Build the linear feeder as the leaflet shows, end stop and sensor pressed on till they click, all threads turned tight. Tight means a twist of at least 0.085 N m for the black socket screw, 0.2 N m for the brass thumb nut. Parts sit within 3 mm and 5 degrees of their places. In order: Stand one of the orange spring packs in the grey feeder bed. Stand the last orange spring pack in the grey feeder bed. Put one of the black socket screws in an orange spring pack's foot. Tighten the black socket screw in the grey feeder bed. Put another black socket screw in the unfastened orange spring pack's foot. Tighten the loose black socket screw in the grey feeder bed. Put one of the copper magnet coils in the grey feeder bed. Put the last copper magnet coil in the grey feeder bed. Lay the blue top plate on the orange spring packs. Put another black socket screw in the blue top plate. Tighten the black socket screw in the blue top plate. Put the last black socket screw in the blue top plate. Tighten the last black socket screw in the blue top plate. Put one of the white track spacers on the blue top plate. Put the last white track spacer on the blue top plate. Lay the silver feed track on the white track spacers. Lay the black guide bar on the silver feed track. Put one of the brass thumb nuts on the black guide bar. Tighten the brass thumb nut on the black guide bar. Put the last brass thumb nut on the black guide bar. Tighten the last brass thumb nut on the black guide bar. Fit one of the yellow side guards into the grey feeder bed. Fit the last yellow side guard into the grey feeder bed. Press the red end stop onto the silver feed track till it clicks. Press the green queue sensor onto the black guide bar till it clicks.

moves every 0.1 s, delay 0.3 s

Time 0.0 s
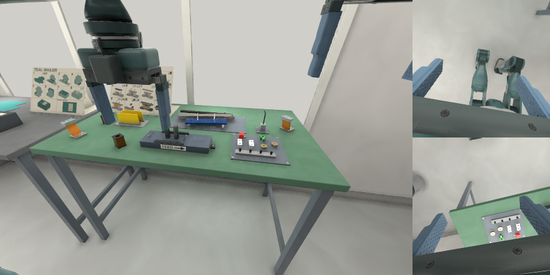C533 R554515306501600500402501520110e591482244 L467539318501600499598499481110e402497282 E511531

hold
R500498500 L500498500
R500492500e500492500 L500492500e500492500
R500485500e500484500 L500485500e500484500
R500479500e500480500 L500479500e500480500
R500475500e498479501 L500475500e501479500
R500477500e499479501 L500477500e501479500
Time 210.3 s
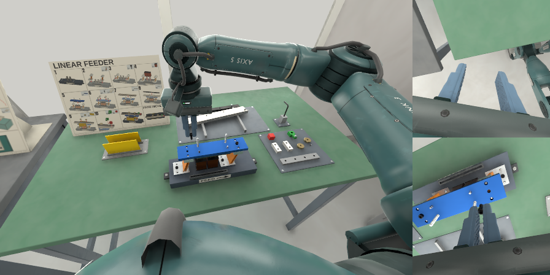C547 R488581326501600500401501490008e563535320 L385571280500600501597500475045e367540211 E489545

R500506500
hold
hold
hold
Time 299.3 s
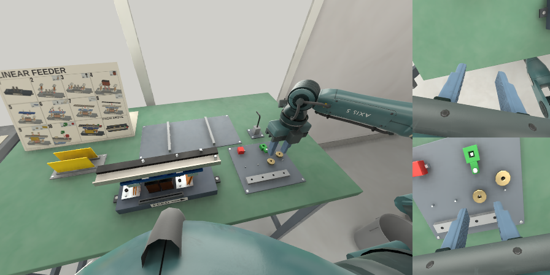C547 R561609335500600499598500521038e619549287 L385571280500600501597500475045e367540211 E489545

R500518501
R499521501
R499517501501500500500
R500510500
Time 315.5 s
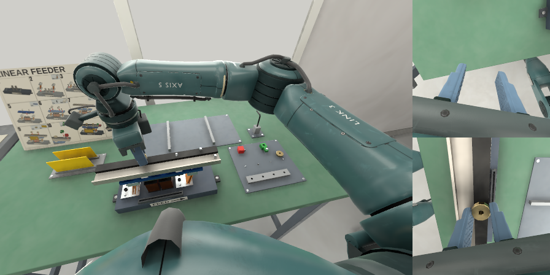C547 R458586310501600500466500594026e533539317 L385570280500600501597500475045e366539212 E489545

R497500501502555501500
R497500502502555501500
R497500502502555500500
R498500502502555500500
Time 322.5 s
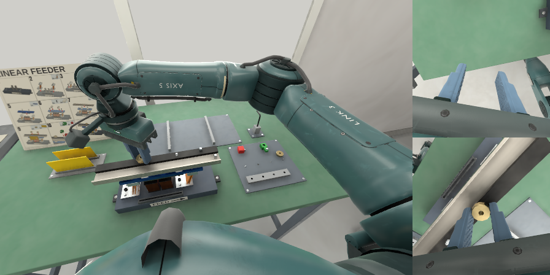C547 R458586310500600500412500548026e533539317 L385570280500600501597500475045e366539212 E489545

R498499500501555500500
R497499501501554501500
R497499501501554501500
R497499501501554500500
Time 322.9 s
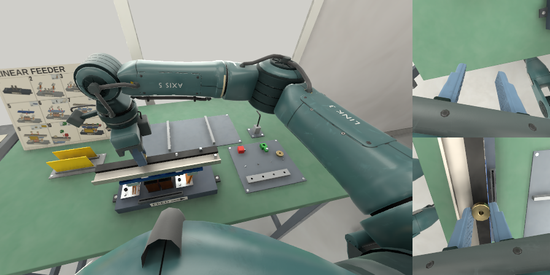C547 R458586309501600500476500597026e533539317 L385570280500600501597500475045e366539212 E489545

R498499501502554500500e500502500
R498499502502555500500
R498499502502555500500
R498499502502554500500
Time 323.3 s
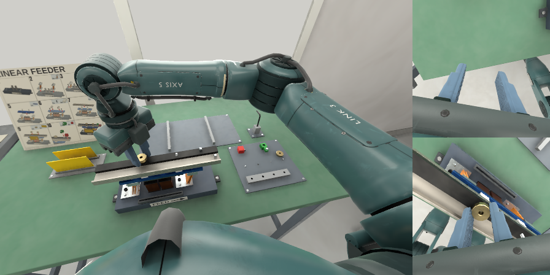C547 R458586309501600499555501583026e533538317 L385570280500600501597500475045e366539212 E489545

R498499502501555500500
R498499502501555500500
R499499502501554499500
R499499502501554499500
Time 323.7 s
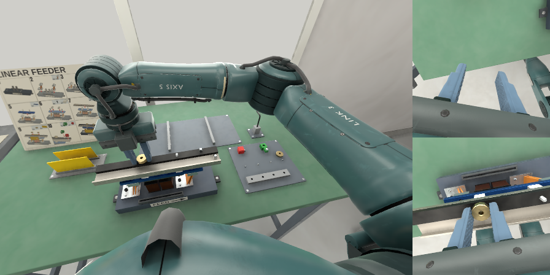C547 R458587309500600500599500516026e533540317 L385571280500600501597500475045e366540212 E489545

R499499502501555500500
R499499502501551500500
R500499502501531500500
R500499502501511500510
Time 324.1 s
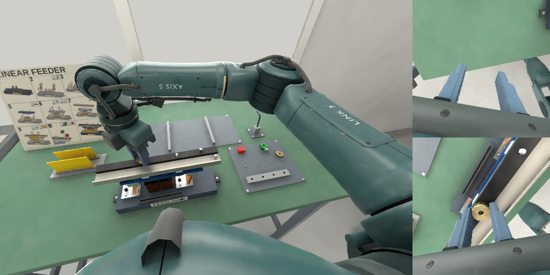C547 R458587309500600500578500438026e533539317 L385571280500600501597500475045e367540212 E489545

hold
hold
R500500500
R500500499500496500500
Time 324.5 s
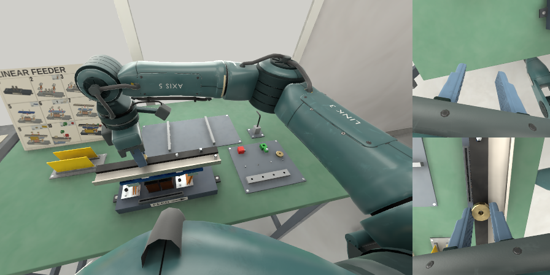C547 R458587309500600500540500408026e533538317 L385571280500600501597500475045e367540212 E489545

R500500499500478500500
R500500500499458500500
R500500500499448500500
R500500500500447500500
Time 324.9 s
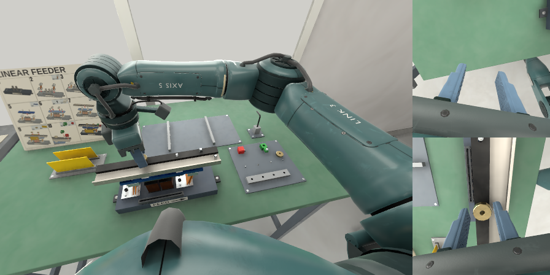C547 R458587310500600500542500409036e533538317 L385571280500600501597500475045e367540211 E489545

R500500500500447500500
R500500500500447500500
R500500500500447500500
R500500500500447500500
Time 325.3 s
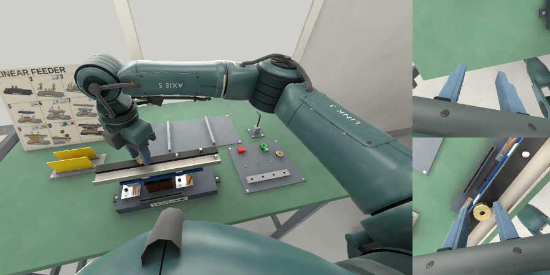C547 R458587310500600500591500459036e533538317 L385571280500600501597500475045e367540211 E489545

R500500500499447500500
R500500500499447500500
R500500500500447500500
R500500500500447500500
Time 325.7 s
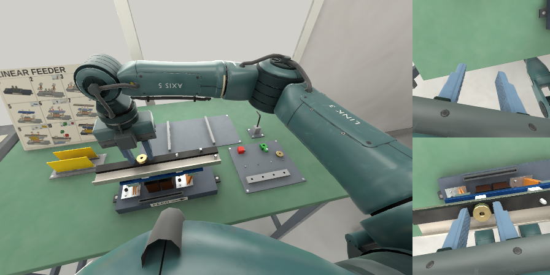C547 R458587310500600500593500537036e533539317 L385571280500600501597500475045e367540211 E489545

R500500500500448500500
R500500500499447500500
R500500500499447500500
R500500500499447500500
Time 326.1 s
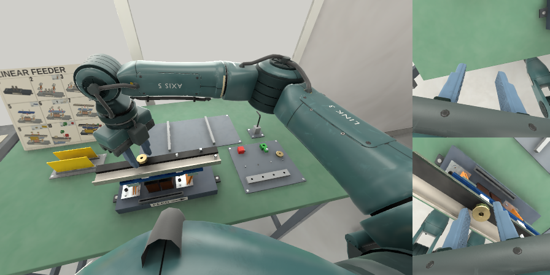C547 R458587310500600500537500593036e533539317 L385571280500600501597500475045e367540211 E489545

R500500500500447500500
R500500500500447501500
R500500500499447500500
R500500500499447500500
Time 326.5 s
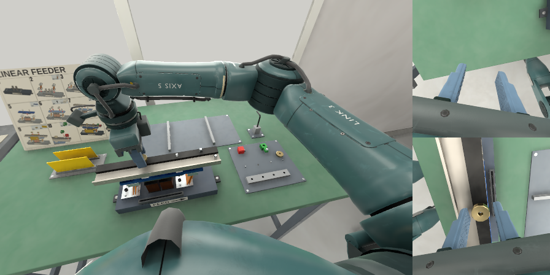C547 R458587310500600500459500591036e533539317 L385571280500600501597500475045e367540211 E489545

R499500500500447500500
R500500500500447500500
R500500500499447500500
R500500500499447500500
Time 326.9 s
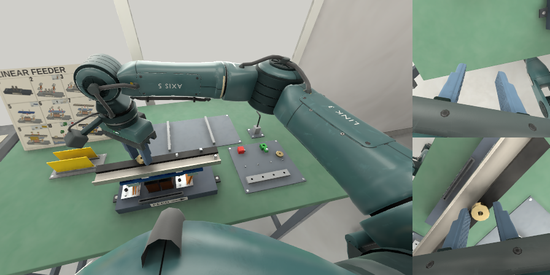C547 R458587309500600500406500533036e533539317 L385571280500600501597500475045e367540211 E489545

R500500500500448500500
R500500500500447500500
R500500500500447500500
R500500500499450500500
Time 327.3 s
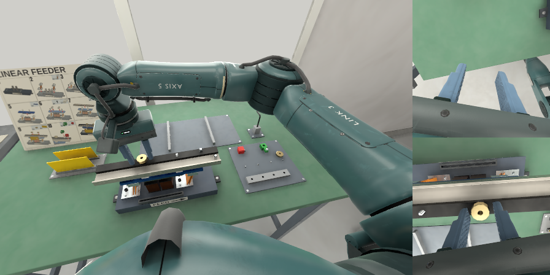C547 R458587310500600500411500455036e533539317 L385571280500600501597500475045e367540211 E489545

R500501500499462500500
R500501500500476500500
R500500500500488500500
hold
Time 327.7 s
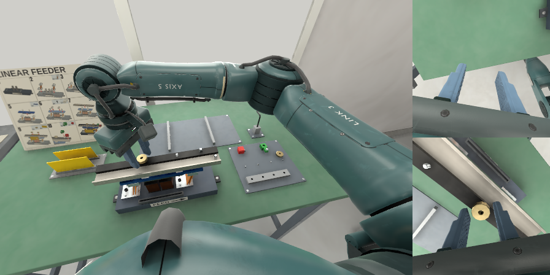C547 R458587309500600500469500405036e533539317 L385571280500600501597500475045e367540211 E489545

hold
R500500500500500500478
hold
hold
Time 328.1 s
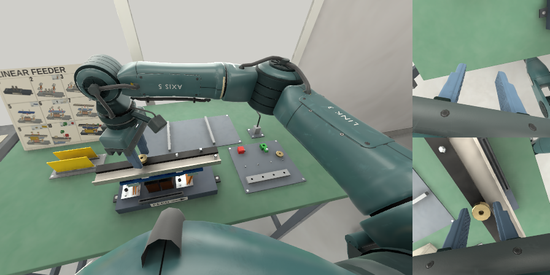C547 R458587309500600500492500400036e533539317 L385571280500600501597500475045e367540211 E489545

hold
hold
hold
R500500501501523500500
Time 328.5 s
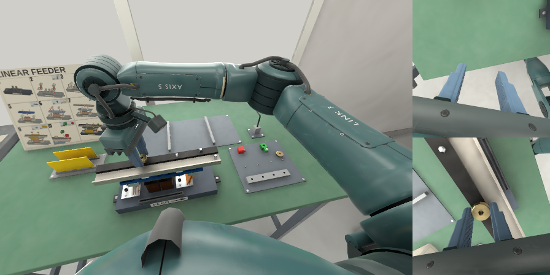C547 R458587309500600500492500400026e533540317 L385571280500600501597500475045e367540212 E489545

R500500501501546500500
R500500501501554500500e500502500
R500500500501555500500
R500500500501554499500
R500500500501554499500
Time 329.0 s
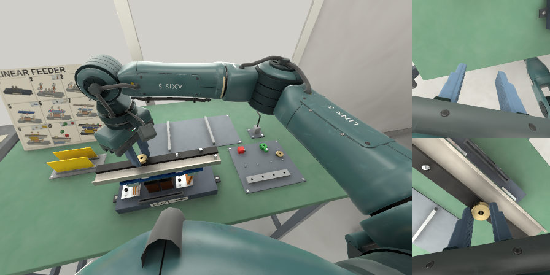C547 R458587310500600499450499414026e533539317 L385571280500600501597500475045e367539212 E489545

R499500500501555499500
R499500500501554499500
R499500500501554500500
R499500500500555500500
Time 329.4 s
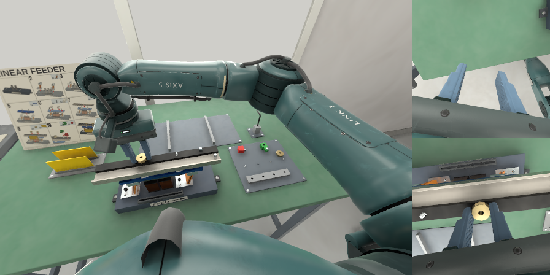C547 R458586310500600500402500479026e533539317 L385570280500600501597500475045e366539212 E489545

R498500500500555500500e500504500
R498500500501554500500
R498500500501554500500
R498500500501554500500
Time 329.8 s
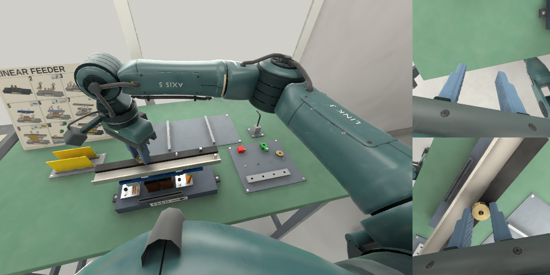C547 R458586310500600500418500557026e533539317 L385570280500600501597500475045e366539212 E489545

R497500500501554501500
R497500501501555501500
R497500501501555501500
R497500501502554500500
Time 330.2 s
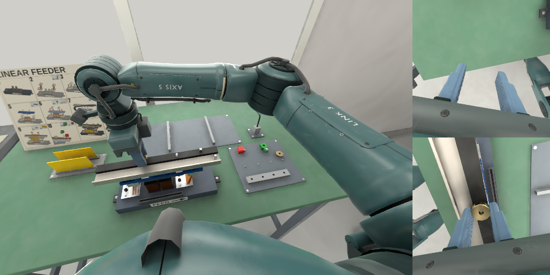C547 R458587309501600500487500599026e533540317 L385571280500600501597500475045e366540212 E489545

R497500501502554500500
R498500502502554500500
R498500502501555500500
R498500502501555500500
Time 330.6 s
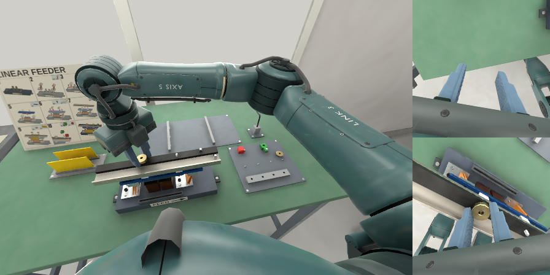C547 R458587309501600499564500577026e533540317 L385571280500600501597500475045e366540212 E489545

R498500502502555500500
R498500502502554500500
R499500502501554500500
R499500502501555500500
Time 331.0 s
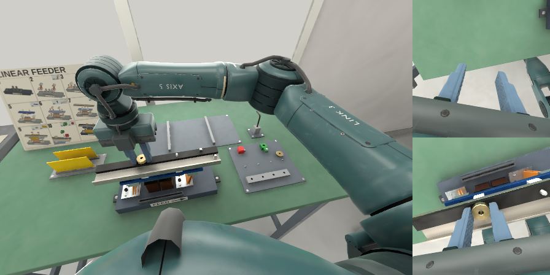C547 R458587309500600499600500505026e533539317 L385571280500600501597500475045e366540212 E489545

R499500502501555500500
R499500502501550500500
R500500502501532500500
R500500502500512500510
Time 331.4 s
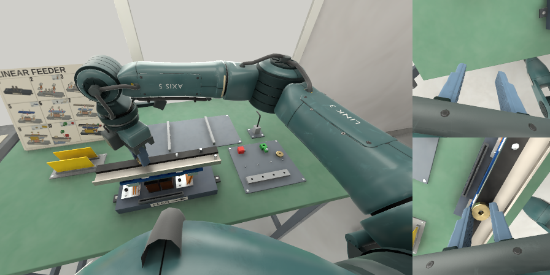C547 R458587309500600500571500430026e533538317 L385571280500600501597500475045e367540212 E489545

hold
hold
hold
R500500499501496500500
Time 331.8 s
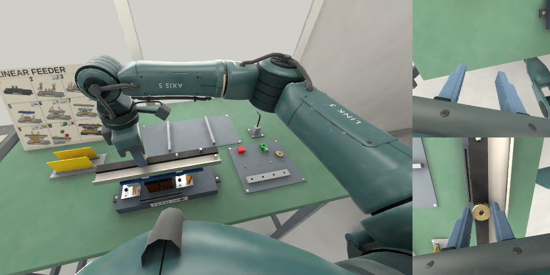C547 R458587310500600499539500408034e533538317 L385571280500600501597500475045e367540212 E489545

R500500500500478500500
R500500500500458500500
R500500500500450500500e500503500
R500500500500448500500
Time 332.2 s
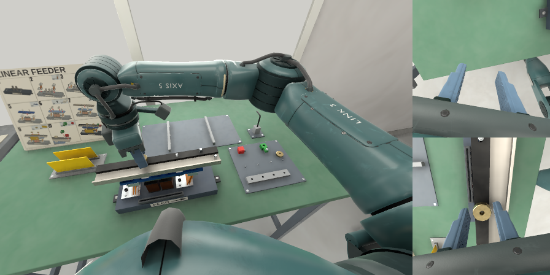C547 R458587310500600500545500411036e533538317 L385571280500600501597500475045e367540211 E489545

R500500500499448500500
R500500500499448500500
R500500499500449500500
R500500499500448500500
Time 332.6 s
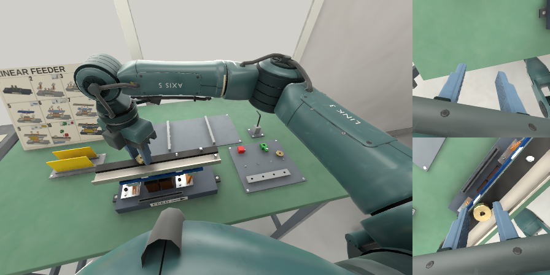C547 R458587310500600500594500466036e533538317 L385570280500600501597500475045e367539212 E489545

R500500500500448500500
R500500501500449500500
R500500500499448500500
R500500500499448500500
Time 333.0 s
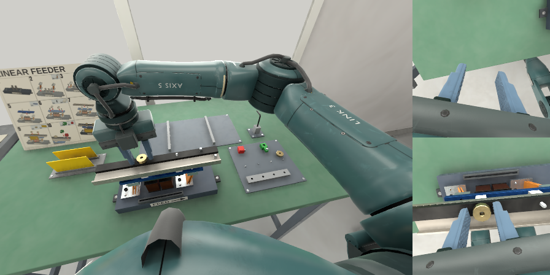C547 R458587309500600500590500543036e533539317 L385570280500600501597500475045e367539212 E489545

R500500500500448500500
R500500500500449500500
R500500500499449500500
R500500500499448500500
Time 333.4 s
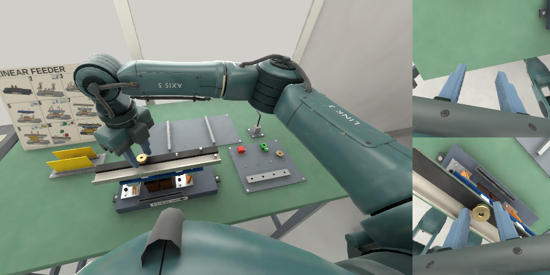C547 R458587310500600500533500594036e533539317 L385570280500600501597500475045e367539212 E489545

R500500500500448500500
R500500500500448500500
R500500500499449500500
R500500500499449500500
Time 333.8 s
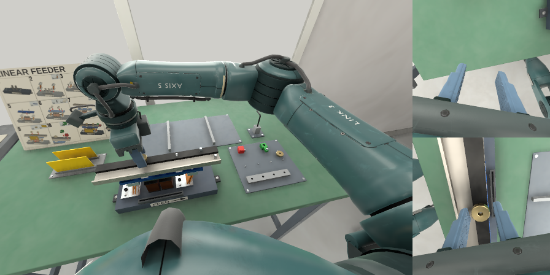C547 R458587310500600500456500590036e533539317 L385570280500600501597500475045e367539212 E489545

R500500500499448500500
R500500500500448500500
R500500500500449500500
R500500500499451500500
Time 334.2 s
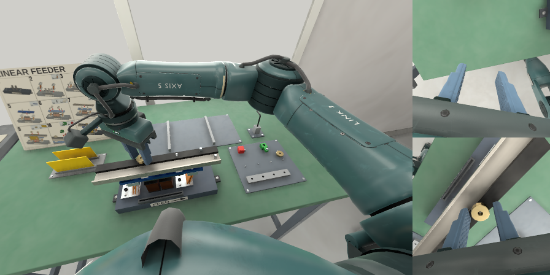C547 R458587309500600500405500533036e533539317 L385570280500600501597500475045e367539212 E489545

R500500500499463500500
R500501500500476500500
R500501500500488500500
hold
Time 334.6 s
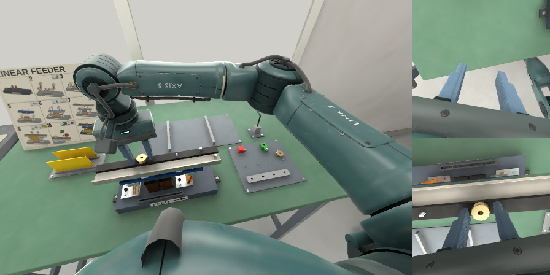C547 R458587310500600500408500460036e533539317 L385570280500600501597500475045e367539212 E489545

hold
R500500500500501500479
hold
hold
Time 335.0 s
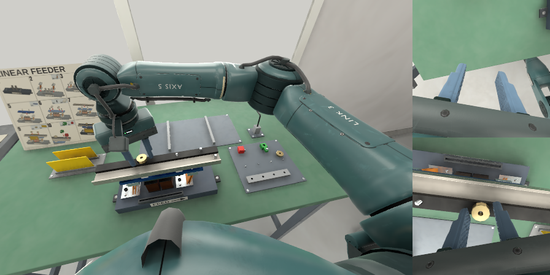C547 R458587309500600500416500446036e533539317 L385570280500600501597500475045e367539212 E489545

hold
hold
hold
R499500500500522500500
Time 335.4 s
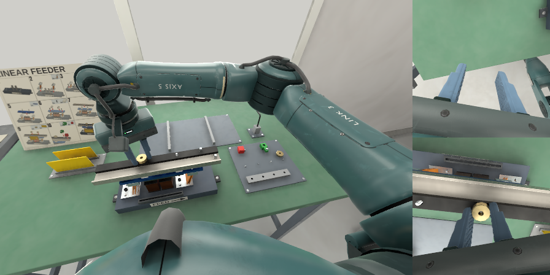C547 R458587310500600500415500447025e533539317 L385570280500600501597500475045e367539212 E489545

R499500500501545500500
R499500500501553500500
R499500500501553500500
R499500500501553500500e500503500
R499499500501554500500
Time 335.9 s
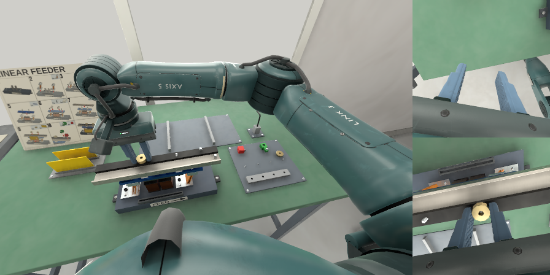C547 R458587310500600500401500487025e533539317 L385570280500600501597500475045e366539212 E489545

R498499500501554500500
R498499500501554500500
R498499500501554500500
R498499500501554501500
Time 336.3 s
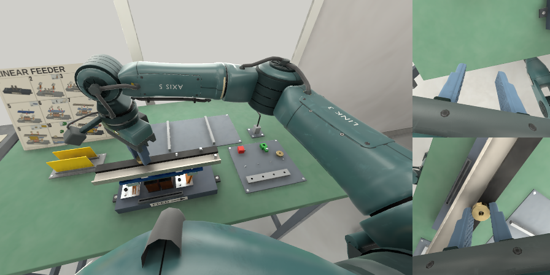C547 R458587309500600500422500563025e533540317 L385570280500600501597500475045e366539212 E489545

R498499501501553501500
R498499501501554501500
R498499501501554500500
R498499501502554500500
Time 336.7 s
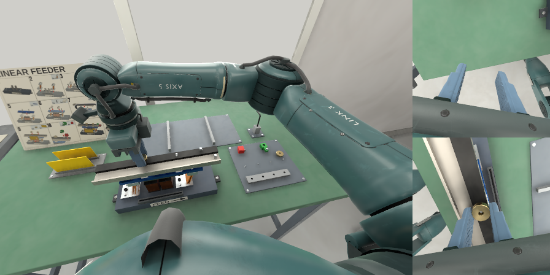C547 R458587309501600500491500600025e533539317 L385570280500600501597500475045e366539212 E489545

R498499501502554500500
R498499502502554500500
R498499502501554500500
R498499502501554500500e500503500
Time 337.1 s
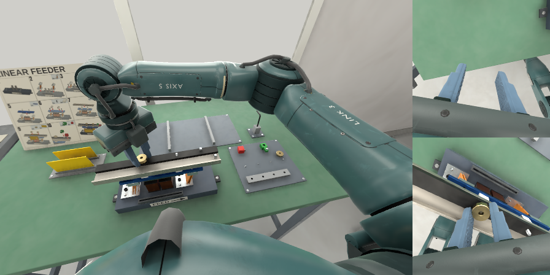C547 R458587309500600499567500575025e533539317 L385570280500600501597500475045e366539212 E489545

R498499502502555500500
R500500500500493500500
hold
hold
